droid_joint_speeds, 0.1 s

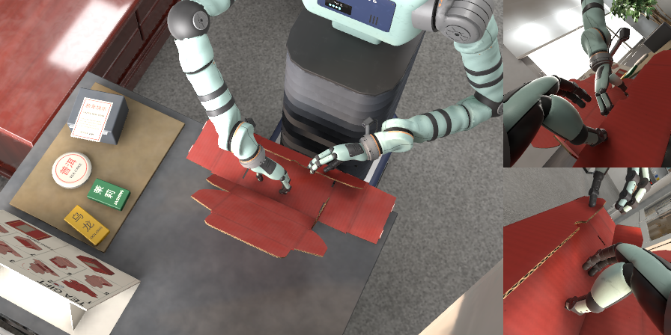R joints 102 34 -125 89 -15 16 89, 471 -23 816, 7 0 -100, -2 100 -1, 49, tips 13 9 105, 19 71 105, 4 70 105. L joints 1 32 -28 126 34 -24 3, 404 75 873, 52 -46 -71, -54 47 -70, 48, tips 12 -12 105, 18 -72 105, 3 -72 105. Torso joints 245. Base. Camera 1112 246 2420, -37 -19 -91, -45 89 0

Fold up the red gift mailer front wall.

[0.00, 0.00, 0.00, 0.01, 0.00, -0.01, 0.00, 0.41, 0.000, 0.000, 0.000, 0.000, 0.000, 0.000, 0.000, 0.000, 0.000, -0.26, -0.02, 0.04, 0.34, -0.08, -0.07, 0.02, 0.32, 0.000, 0.000, 0.000, 0.000, 0.000, 0.000, 0.000, 0.000, 0.000, 0.000, 0.000, 0.000, 0.00]
